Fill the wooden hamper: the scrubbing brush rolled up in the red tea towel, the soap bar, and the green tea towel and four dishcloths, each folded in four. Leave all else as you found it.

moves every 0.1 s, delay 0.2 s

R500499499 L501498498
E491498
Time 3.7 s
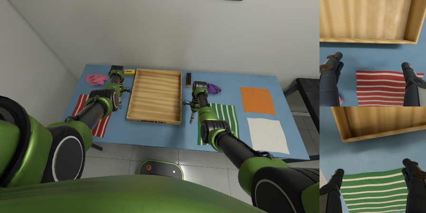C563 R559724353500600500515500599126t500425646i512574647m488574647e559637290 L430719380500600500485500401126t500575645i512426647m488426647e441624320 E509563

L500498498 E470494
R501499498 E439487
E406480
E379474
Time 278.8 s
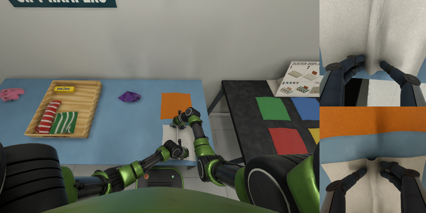C560 R534742343501600500600499498029t500478644i512524646m488524646e555652263 L533742290499600500600501498032t500524644i512475646m488475646e449654247 E500560

R500502498500500500500t500491502i500505501m500506501 Lt500507502i500496501m500495501
Rt500492501i500504500 Lt500507501i500496500m500496501
Rt500493501i500504500 Lt500507501i500497500m500496501
Rt500496501i500501501m500501500 Lt500505501i500499500m500498501
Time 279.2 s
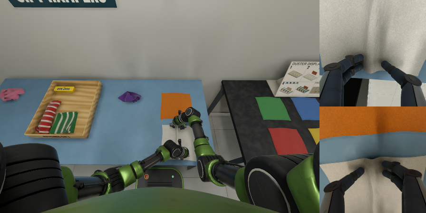C560 R534742343501600500600499498040t500472645i512529646m488529647e555652263 L534741290499600500600501498039t500528645i512471647m488471646e449654247 E500560

Rt500503500i500497500m500498500 Lt500502500m500499500
Rt500511498i500491499m500492499 Lt500494499i500505499m500504499
Rt500518495i500486497m500487497 Lt500488497i500509498m500509498
Rt500518494i500486496m500485496 Lt500482495i500514497m500513497
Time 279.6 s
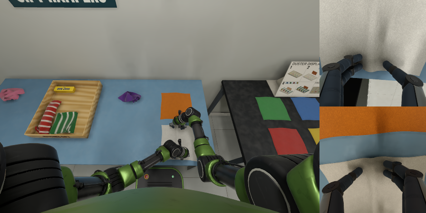C560 R534742343501600500600499498045t500469645i512531647m488530647e555653263 L534741290499600500600501498044t500531645i512469646m488470646e449654247 E500560

Rt500510497i500491498m500491498 Lt500480493i500515496m500516496
Rt500502501i500497500m500497500 Lt500490498i500509499m500509499
Rt500497503i500501502m500501502 Lt500499502i500503501m500503501
Rt500496503 Lt500504504i500499502m500499502
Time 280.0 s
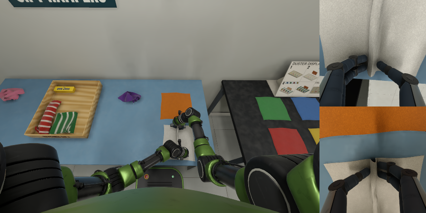C560 R534742342501600500600499498012t500487640i512516643m488516643e555652262 L533742289499600500600501498014t500514640i512482643m488483643e448654247 E500560

Rt500496502i500502502 Lt500504503
Rm500502501 Lt500503502m500498502
Rt500496501i500503501m500503501 Lt500505502i500496502m500496502
Rt500492502i500507501m500507501 Lt500509502i500492502m500491502
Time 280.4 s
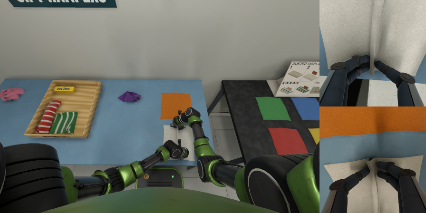C560 R534742342501600500600499498015t500484643i512517645m488517645e555653262 L533742289498600500600502498011t500514643i512485644m488486644e449654247 E500560

Rt500490502i500509501m500509501 Lt500512502i500490502m500488502
Rt500490502i500508501m500508501 Lt500512502i500490502m500489502
R500502499t500491502i500507501m500506501 Lt500510501i500492501m500491501
Rt500492502i500505501m500505501 Lt500508501i500493501m500493501
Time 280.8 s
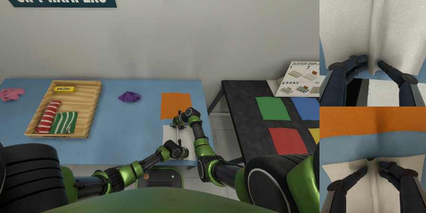C560 R534742342501600500600499498027t500478644i512523646m488523646e555653263 L533742290499600500600501498026t500522644i512479646m488479646e449654247 E500560

Rt500493502i500504501 Lt500506501i500494501m500494501
Rt500496501m500502501 Lt500503501i500498501m500497501
Rt500505499i500496499m500495499 Lt500493499i500506499m500505500
Rt500512497i500490498m500489498 Lt500482495i500514497m500514497
Rt500519494i500485496m500485496 Lt500474490i500521493m500520494
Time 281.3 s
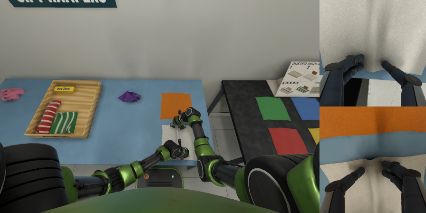C560 R534742343501600500600499498037t500473645i512528647m488528647e555652263 L533741290499600500600501498038t500528645i512473647m488473646e449654247 E500560

Rt500514495 Lt500482493i500516495m500516496
Rt500505499i500494499m500495499 Lt500495499i500507499m500507499
Rt500498502i500500501m500500501 Lt500504504i500499502m500500502
Rt500496503i500502502m500502502 Lt500505504i500498502m500498502
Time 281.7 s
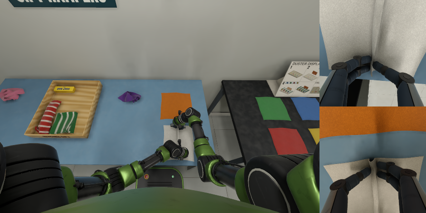C560 R534742342501600500600499498008t500490640i512515643m488515643e555652262 L533742289498600500600502498000t500506638i512491641m488490642e449654247 E500560

Rt500493503i500505502m500505502 Lt500509504i500493503m500493503
Rt500489503i500508502m500508502 Lt500513504i500488503m500488503
Rt500488503i500508502m500509502 Lt500513504i500488503m500487503
Rt500489503i500508502m500508502 Lt500512503i500489502m500489502
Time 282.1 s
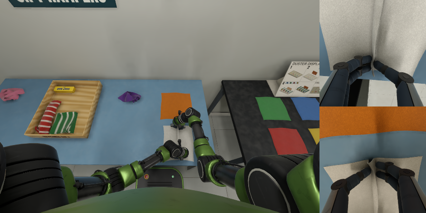C560 R534742342501600500600499498011t500487643i512515644m488515644e555652262 L533742289499600500600501498005t500511642i512489644m488489644e449654247 E500560

Rt500490503i500506502m500506502 Lt500510502i500492501m500491501
Rt500492502m500505501 Lt500509502i500494501m500493501
Rt500493502i500503501 Lt500508502
Rt500501500i500499500m500498500 Lt500499500i500502500m500501500
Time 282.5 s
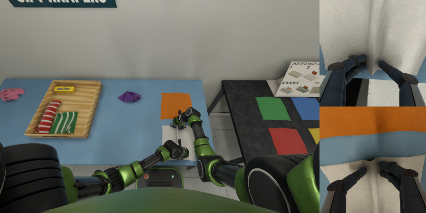C560 R534742343501600500600499498028t500478645i512523646m488523646e555653263 L533741290499600500600501498028t500522645i512477646m488477646e449654247 E500560

Rt500508498i500494498m500493498 Lt500488497i500510498m500510498
R500503498500500499500t500516494i500488496m500486496 Lt500479492i500518495m500517495
Rt500523490i500482494m500482494 L499503499500500501500t500476489i500520493m500520493
R499501499500500499500t500520491i500484495m500483495 L500502499500500501500t500483492i500515494m500516495
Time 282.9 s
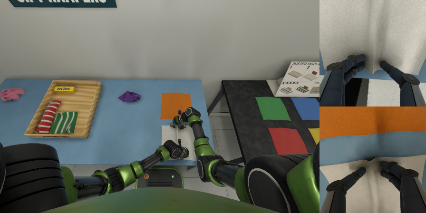C560 R534742343501600500600499498028t500478645i512523646m488523646e555652263 L534741290499600500600501498027t500522644i512477646m488477646e449654247 E500560

R499500499500500499500t500510497i500490498m500490498 L500500499500500501500t500494499i500507498m500507499
Rt500502501i500496500m500496500 L500500498500500501500t500500503i500501501m500502501
R500500499500500499500t500499503i500498501m500499501 L499500498500500501500t500503504i500499502m500500502
Rt500497503i500500501m500500501 L499501499500500501500t500504504i500499502m500499502
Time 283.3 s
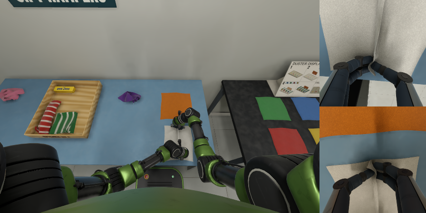C560 R534742342502600500600498498000t500496638i512509643m488508643e554653262 L533742289498600500600502498000t500504638i512492642m488491642e449654247 E500560

Rt500497503i500501502m500501502 L499501499t500504503i500499502m500498502
Rt500497503i500502502m500502502 Lt500503502i500498502
Rt500497502m500503502 Lt500503502
Rt500497502 Lt500504502
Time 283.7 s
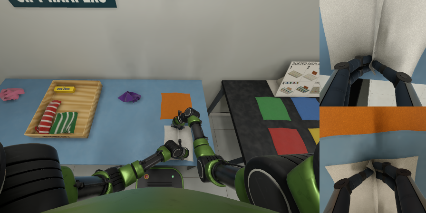C560 R534742342503600500600497498000t500493642i512509644m488508644e554652262 L533742289497600500600503498000t500507642i512491644m488491644e449654248 E500560

Lm500497501
R500502499500500499500t500498501i500501501m500501501 L499502499500500501500t500502501i500499501m500499501
R499503499500500496500t500502500i500498500m500498500 L500503499500500504500t500499500i500502500m500501500
R499503499500500494500t500505498i500495499m500495499 L500504499500500506500t500495498i500504499m500504499
Rt500505498m500495498 L500504499500500505500i500504499m500505499
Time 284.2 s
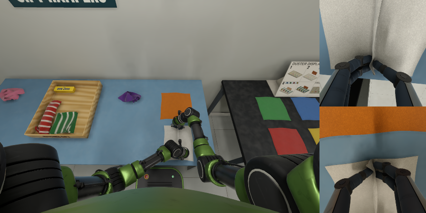C560 R534742342504600500600496498000t500492643i512509645m488509645e554653263 L533742290496600500600504498001t500508643i512491645m488490645e449654248 E500560

R500503499t500505498 Lt500496499i500504499
R500503499500500499500i500495498
hold
Lt500496499
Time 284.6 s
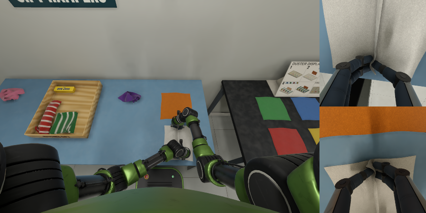C560 R534742343509600500600491498000t500494643i512508645m488508645e554652263 L534742290491600500600509499000t500506642i512492645m488491645e452654249 E500560

hold
Li500504499m500505499
hold
Li500505498
Lt500495498
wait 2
R500499499 L498500499
R500495499 L498496499
R500490499i500496499 L499491499
R500486499 L499487499m500505498
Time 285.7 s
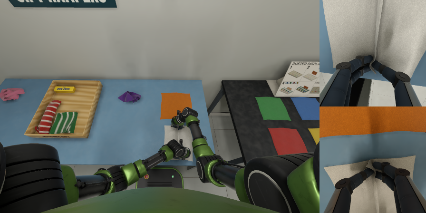C560 R534742342509600500600491498000t500494643i512508645m488508645e554652262 L533742289491600500600509498000t500506643i512492645m488492645e452654249 E500560

R500484499 L499485498
R499484499i500495498 L499484498
R499483499500500501500 L500483499
R499483499 L499482500500500499500
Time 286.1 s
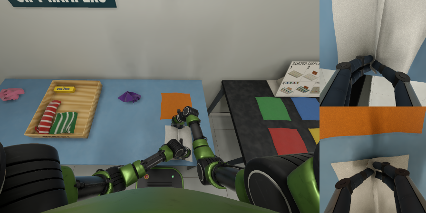C560 R534737342509600500600491498000t500494643i512508645m488508645e554653260 L533737289491600500600509498000t500506643i512492645m488492645e450654248 E500560

R499481500500500502500 L498481500500500498500
R498480500500500502500 L497480499500500497500
R497478500500500503500 L496479499500500497500
R496477499500500503500 L496478499500500497500
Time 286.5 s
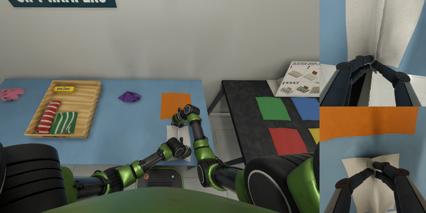C560 R534731342507600500600493498000t500494643i512508645m488508645e554653258 L533731289493600500600507499000t500506643i512492645m488492645e448654246 E500560

R495476499 L495477498500500498500
R495475500500500502500 L494476499500500498500
R494474500500500503500 L493474499500500498500
R494473500500500503500 L493473499500500498500
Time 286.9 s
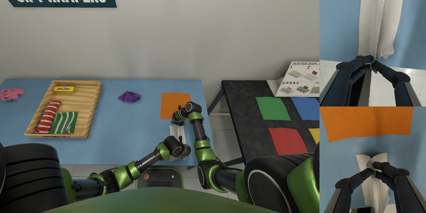C560 R532722342504600500600496498000t500494643i512508645m488508645e554653257 L531722289496600500600504498000t500506643i512492645m488492645e444654244 E500560

R493472500500500503500 L493472499500500497500
R493472500 L493472499
R495480500 L495481499
hold
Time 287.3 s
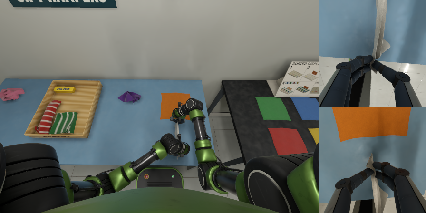C560 R530713342501600501600500498000t500494643i512508645m488508645e554653256 L529712289500600500600500499000t500506643i512492645m488492645e441654242 E500560

L499498499500500500500
hold
hold
hold
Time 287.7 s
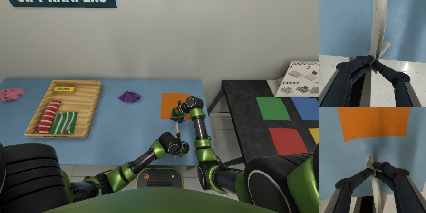C560 R529709342500600500600500498000t500494643i512508645m488508645e554653256 L528709289500600500600500499000t500506643i512492645m488492645e439654241 E500560

hold
hold
hold
hold
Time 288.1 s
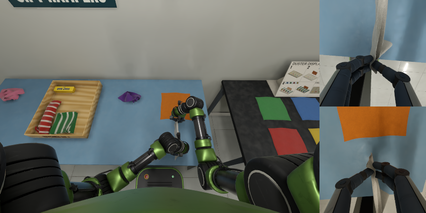C560 R529709342500600500600500498000t500494643i512508645m488508645e554653256 L528709289500600500600500499000t500506643i512492645m488492645e439654241 E500560

hold
hold
hold
hold
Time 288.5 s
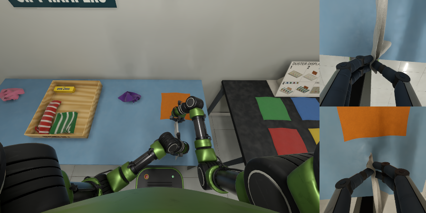C560 R529709342500600500600500498000t500494643i512508645m488508645e554653256 L528709289500600500600500499000t500506643i512492645m488492645e439654241 E500560

hold
hold
hold
hold
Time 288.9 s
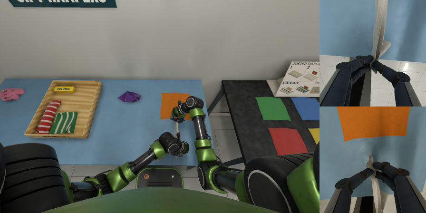C560 R529709342500600500600500498000t500494643i512508645m488508645e554653256 L528709289500600500600500499000t500506643i512492645m488492645e439654241 E500560

hold
hold
hold
hold
